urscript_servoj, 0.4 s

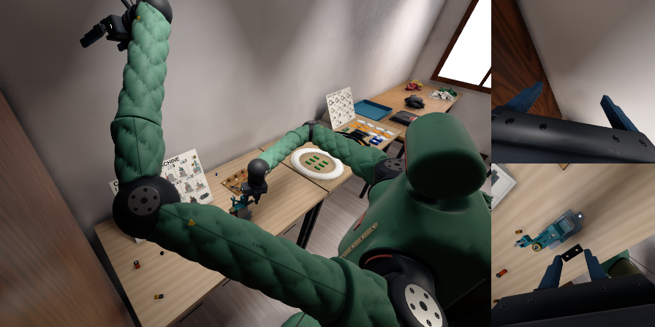R joints 75 48 -83 132 -105 94 -54, 576 -135 156, 8 -2 -100, -68 -73 -4, 42. L joints 109 18 -67 70 42 -90 37, 1008 76 788, 87 18 -47, 7 -97 -24, 110. Torso joints 747. Base. Camera 297 570 950, 33 -73 -60, -89 -46 6
servoj([1.3163, 0.8373, -1.4436, 2.2986, -1.8315, 1.6446, -0.9485]) # right
rq_move(158) # right
servoj([1.8965, 0.3178, -1.1643, 1.2301, 0.7370, -1.5634, 0.6447]) # left
rq_move(0) # left
set_torso([0.747])
set_base([0.000, 0.000, 0.0000])

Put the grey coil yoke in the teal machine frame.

servoj([1.3078, 0.7682, -1.4479, 2.2011, -1.8628, 1.6304, -0.9608]) # right
rq_move(164) # right
servoj([1.8982, 0.3168, -1.1644, 1.2333, 0.7365, -1.5662, 0.6466]) # left
set_base([0.000, 0.000, -0.0008])
